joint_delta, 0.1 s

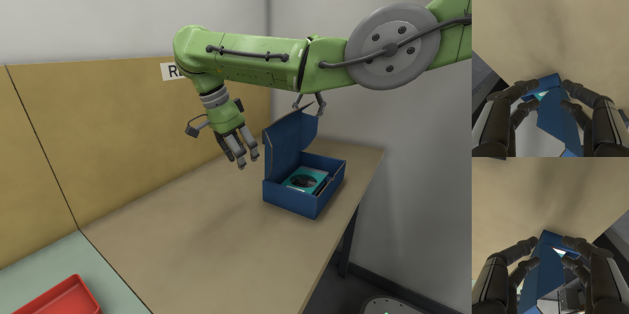R joints 8 7 54 37 144 139 -82, 535 -185 979, -15 31 -94, -90 -43 0, 36, tips 18 -26 147, 18 26 147, -18 26 147, -18 -26 147. L joints 13 8 51 40 140 143 -90, 531 233 979, -14 -31 -94, 91 -41 0, 34, tips 19 25 147, 18 -25 146, -18 -26 146, -18 25 147. Torso joints 837. Base. Camera 212 627 1207, 59 -69 -41, -78 -63 -7

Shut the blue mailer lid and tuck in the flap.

R493495500506502499508501i500500500m500500500r500500500 L494495502506501501506499t500500500i500500500m500500500r500500500 B500500500
